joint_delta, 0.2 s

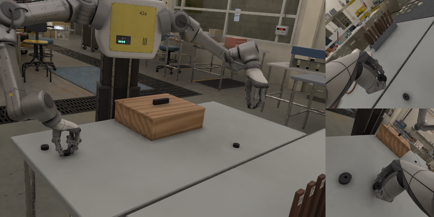R joints 67 62 -119 79 -27 51 44, 486 -315 19, -1 2 -100, -52 85 2, 21, tips 15 31 134, 26 68 135, 6 68 135, -11 44 63. L joints 7 62 -11 127 42 -75 41, 548 417 213, 0 0 -100, -100 1 0, 20, tips 15 -30 134, 26 -67 135, 7 -67 135, -11 -46 60. Torso joints 794. Base. Camera 1530 -373 529, -89 36 -30, 34 93 10

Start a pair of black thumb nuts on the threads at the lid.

R522520498526491505517485t501515496i499493497m500493498r500501498 L499500500500500500500485t497487497i499507498m500507497r500501501 B500500500
